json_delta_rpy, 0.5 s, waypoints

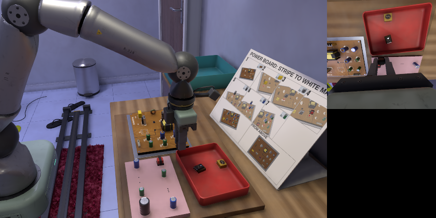R 547 -110 109, -1 0 -100, 6 -100 0, 20. Base. Camera 381 -693 561, 17 85 -49, 98 -21 -1

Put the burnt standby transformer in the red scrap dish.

{"arm": {"position": {"x": 29.4, "y": -73.7, "z": -42.0}, "rotation": {"roll": 0.2, "pitch": -0.3, "yaw": 1.4}, "grip": 0.17}, "base": {"forward": 0.0, "left": -0.2, "turn_left": 0.0}}
